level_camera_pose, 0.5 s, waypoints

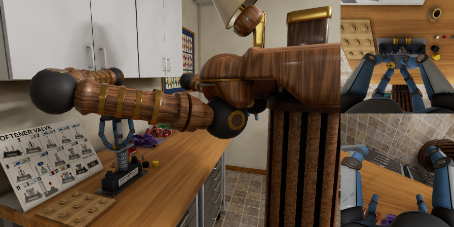R 491 277 1560, 0 100 0, -69 0 -72, 195, tips 0 -110 179, 109 0 179, 0 109 179, -109 0 179. L -234 272 949, 0 100 0, -36 0 93, 32, tips 0 24 178, 33 -4 181, 0 -27 179, -26 0 178. Base. Camera 1411, 0 15 99, 100 3 0
R623569640500600500431500428195t500500500i500500500m500500500r500500500 L442568487500600500464500593032t500500500i500500500m500500500r500500500 B500500500

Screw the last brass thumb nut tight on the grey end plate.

R622570640500600500431500428195 L435568478500600500465500594031t500502500i493505498m501503499 B501499498
